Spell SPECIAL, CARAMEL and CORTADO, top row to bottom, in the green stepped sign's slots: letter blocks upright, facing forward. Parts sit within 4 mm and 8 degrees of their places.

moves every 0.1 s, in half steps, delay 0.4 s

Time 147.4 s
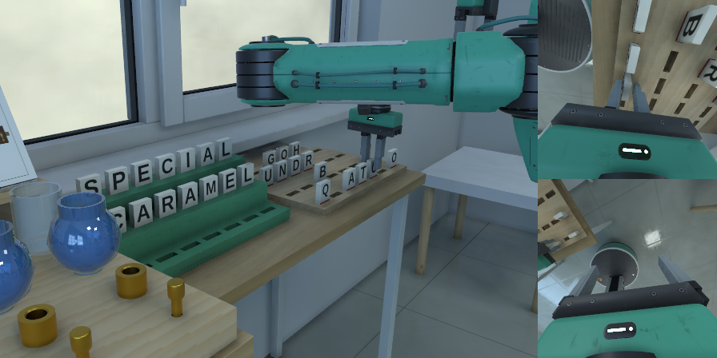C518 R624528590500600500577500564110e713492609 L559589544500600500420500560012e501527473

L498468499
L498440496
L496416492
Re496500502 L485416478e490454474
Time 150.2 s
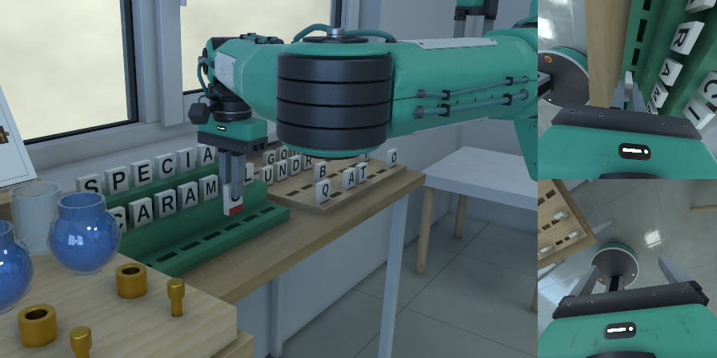C518 R624527590500600500577500564110e713491609 L483577456501600500420500560011e518518370

L438508421
L443508430
L451510439
L467508458
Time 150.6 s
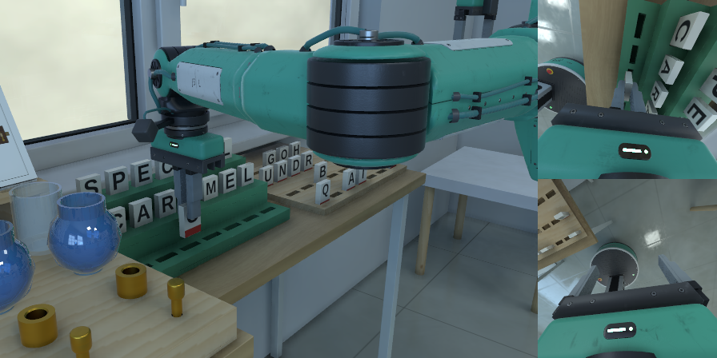C518 R624527590500600500577499564110e713491609 L468579438501600500420500560011e524518364

L481506475
L493504489
hold
hold
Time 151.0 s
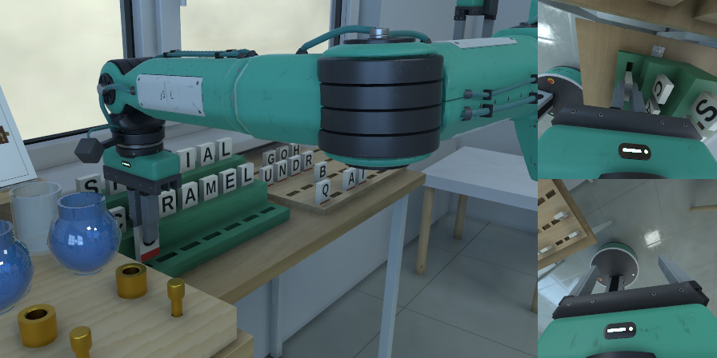C518 R624527590500600501577499564110e713491609 L456582425501600500420500560011e525518363

hold
hold
hold
L506496502
hold
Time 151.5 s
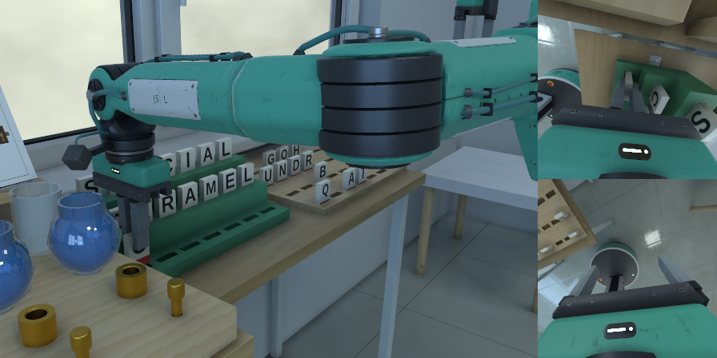C518 R624527590500600500577499564110e713491609 L455583423500600500420500560011e525518363

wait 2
L502500501
L503506502
L504516501
L503522500
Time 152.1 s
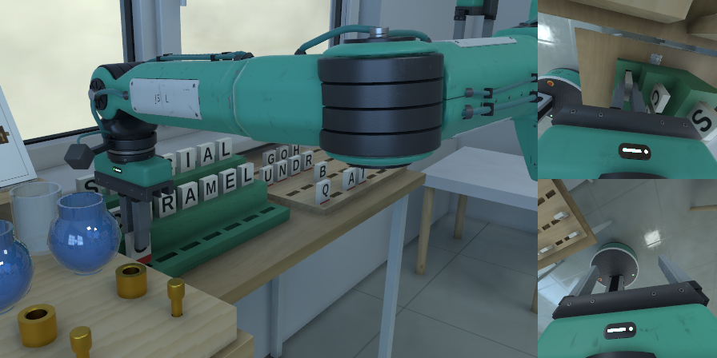C518 R624527590500600501577499564110e713491609 L456582424500600500420500560011e525518363

L500518500
L503512500
hold
hold
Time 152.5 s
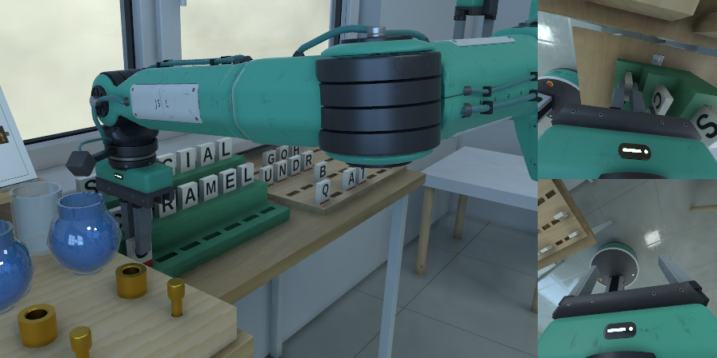C518 R624527590500600501577499564110e713491609 L456586424500600500420500560011e524517363

L501498498
hold
hold
hold
L502498501500500500510
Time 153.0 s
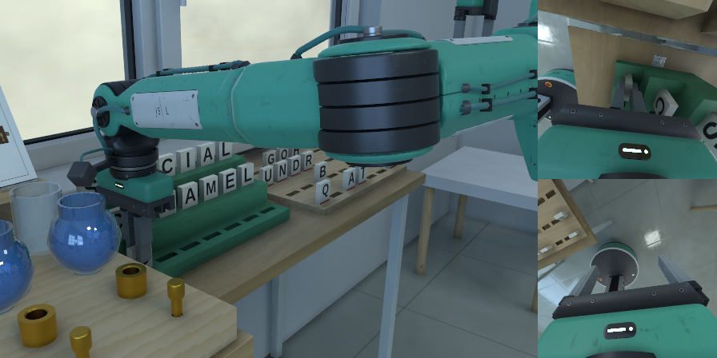C518 R624527590500600501577499564110e713491609 L456588424500600500420500560011e524517364

hold
hold
hold
L503488500
L503474500
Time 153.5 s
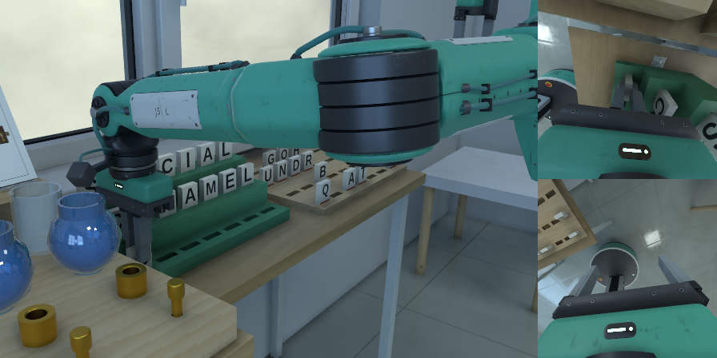C518 R624527590500600501577499564110e713491609 L456588424500600500420500560021e524517364

L506452502
L509426507
L520418523e497506500
L538430545e492506507
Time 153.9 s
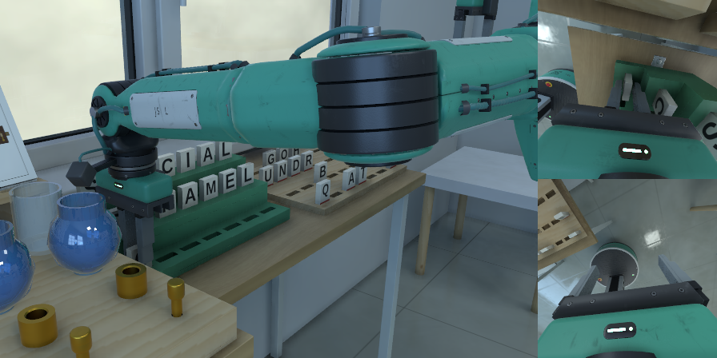C518 R624527590500600501577499564110e713491609 L456587424500600500420500560021e524517363

L552454566500500500507e489502511
L561478578e482500516
L567492583e477502523
L568498584
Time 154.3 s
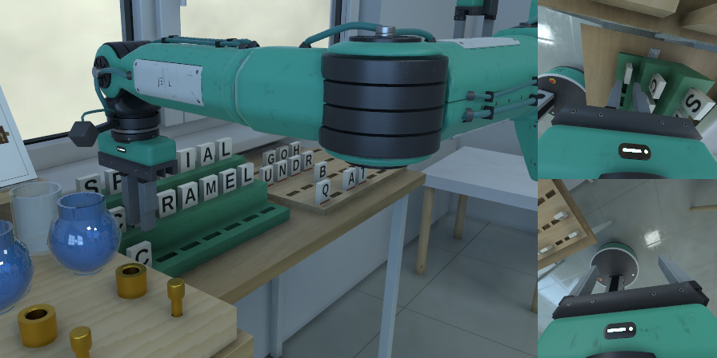C518 R624527590500600501577499564110e713491609 L459572428500600500420500560021e525518363

L568498584
L568498584
L568498584
L568500584
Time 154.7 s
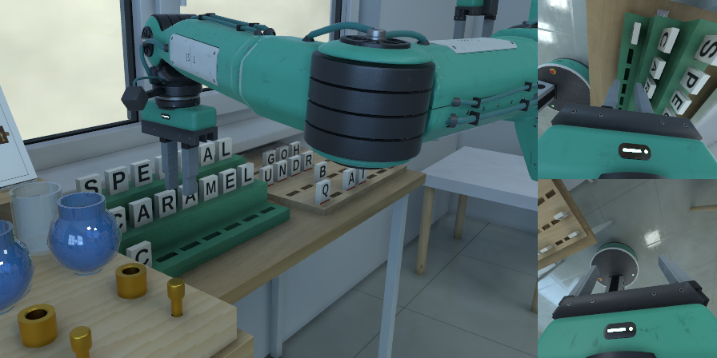C518 R624528590500600500577499564110e713491609 L472568445500600500420500560028e521518367

L569500587
L568498589e450500567
Re500498500 L562498589e451496578
L558498591
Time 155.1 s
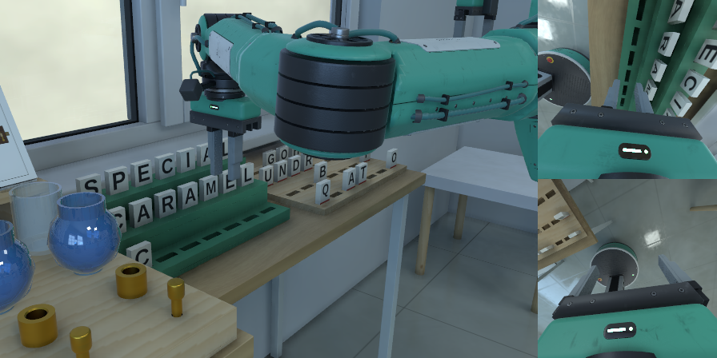C518 R624527590500600501577499564110e713491609 L488568464500600500420500560028e513518376

L551498594
L543500597
L535500601
L528498603e468498615
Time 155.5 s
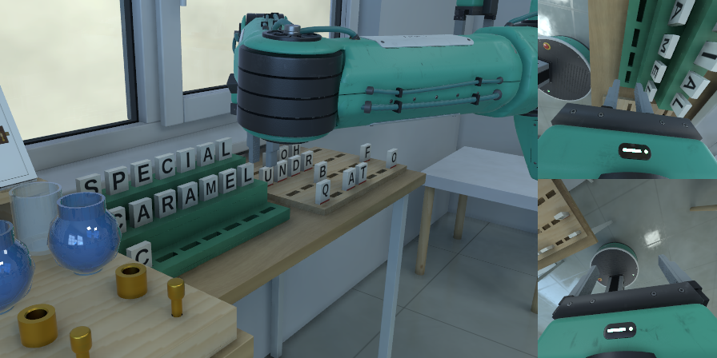C518 R624528590500600501577499564110e713491609 L502568483500600500420500560028e503518393

L517498605e475496615
L508498606e484498614
L503498606e491500612
L496498606e497500610
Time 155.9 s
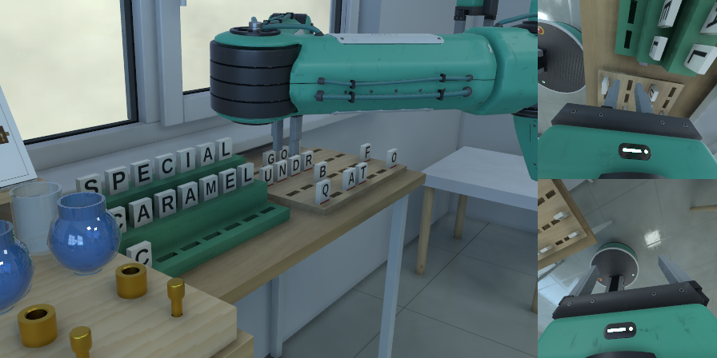C518 R624527590500600501577499564110e713491609 L511569505500600500420500560028e495519417

L490498607e504502608
L486498606e513498607
L487502604
L487510604
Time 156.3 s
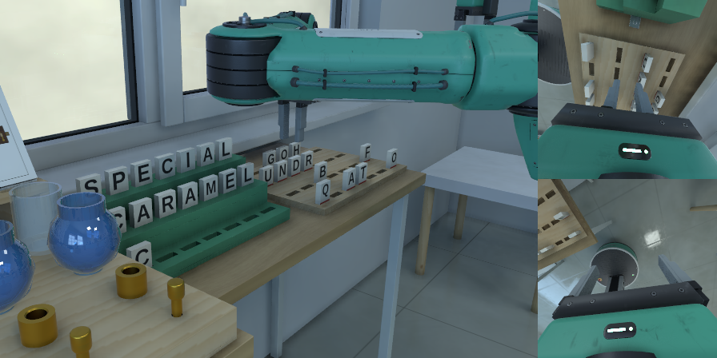C518 R624527590500600501577499564110e713491609 L513569529501600500420501560028e493518442

L488524590
L491544567
L493548538
L494540513
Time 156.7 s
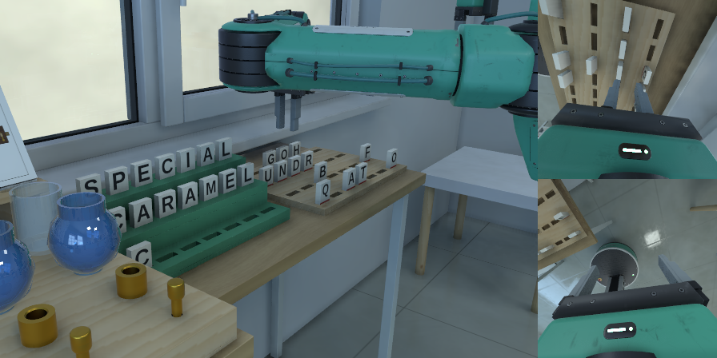C518 R624528590500600501577499564110e713491609 L510569553501600500420501560028e497518464

L496522499
L500508497
hold
hold
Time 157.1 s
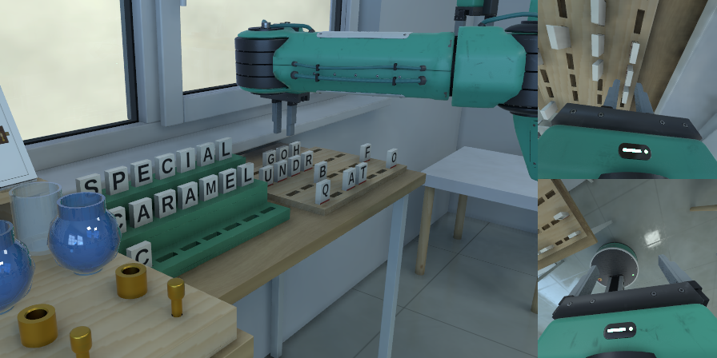C518 R624528591500600500577500564110e713491609 L509578566501600500420501560028e501523474

hold
hold
L500498497
L498498496
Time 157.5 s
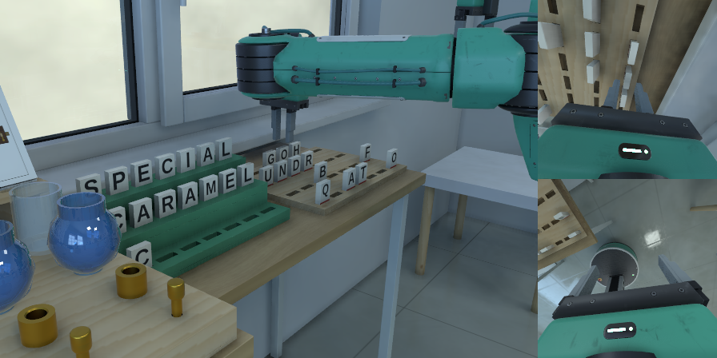C518 R624528590500600500577500564110e713491609 L509580566500600500420500560028e501524474

L498500496
hold
L500498497
hold
L501502498
L501522498e502504507
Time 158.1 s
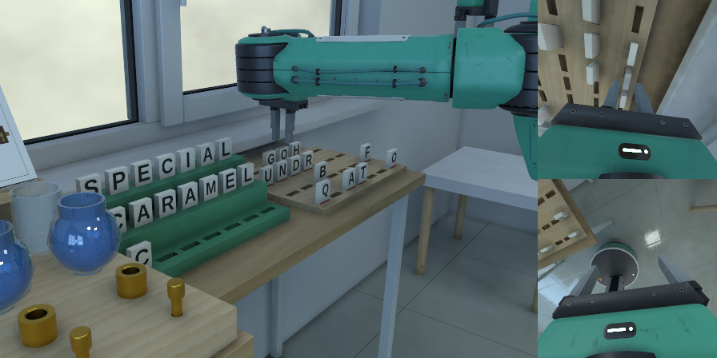C518 R624528590500600500577500564110e713491609 L508581566500600500420500560028e501524473

L500542500500500500493
L500540500
L501526498
L501510498500500500500
hold
